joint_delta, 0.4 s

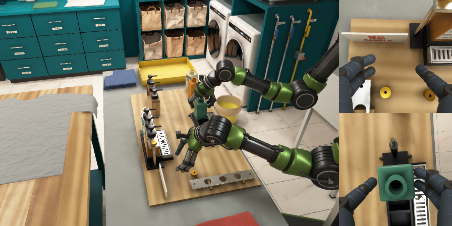R joints -6 16 97 -3 -70 154, 644 -209 112, 13 -32 -94, -90 -43 2, 61, tips 0 -40 145, 12 39 146, -12 38 146. L joints -6 14 92 27 -66 103, 676 144 88, 46 17 -87, 34 -94 0, 67, tips 0 43 146, 12 -41 147, -12 -42 147. Torso joints 714. Base. Camera 543 856 835, 19 -79 -59, -97 -22 -1

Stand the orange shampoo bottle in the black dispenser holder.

R522522534522444471506t500497500i500503500m500504500 L500500500500500500501t500500500i500500500m500500500 B500500500
